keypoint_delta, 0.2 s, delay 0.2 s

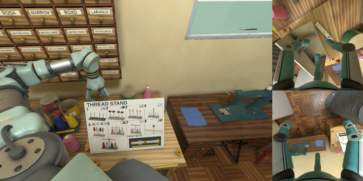R 455 131 -19, 0 100 0, -82 0 57, 142, tips 0 -82 147, 71 41 147, -71 41 147. L -209 451 467, 0 100 0, -17 0 99, 52, tips 0 34 147, 29 -17 146, -30 -17 147. Base. Camera 1536, 0 65 76, 100 0 0

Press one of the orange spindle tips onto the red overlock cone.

R500500500m500500500 L615509515501500497499500505t500500500i500499500m500500500 B500500500
